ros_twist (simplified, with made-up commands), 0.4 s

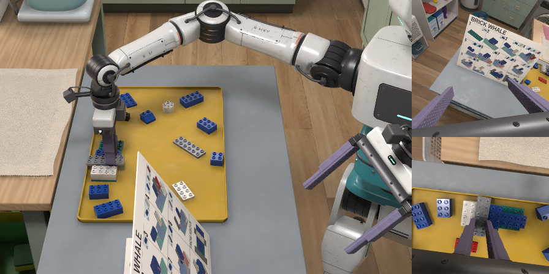R 350 -690 52, 0 0 -100, -88 -47 0, 24. L 540 -52 324, 38 -53 -76, -51 -81 30, 128. Base. Camera 1401 172 1185, -68 -38 -62, -49 87 1

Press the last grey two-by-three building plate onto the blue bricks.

right_twist: {linear: {x: 0.000, y: 0.000, z: -0.022}, angular: {x: 0.00, y: 0.00, z: 0.00}}
right_gripper: {position: 0.000}
left_twist: {linear: {x: 0.000, y: 0.000, z: 0.000}, angular: {x: 0.00, y: 0.00, z: 0.00}}
left_gripper: {position: 0.128}
cmd_vel: {linear: {x: 0.000, y: 0.000}, angular: {z: 0.000}}
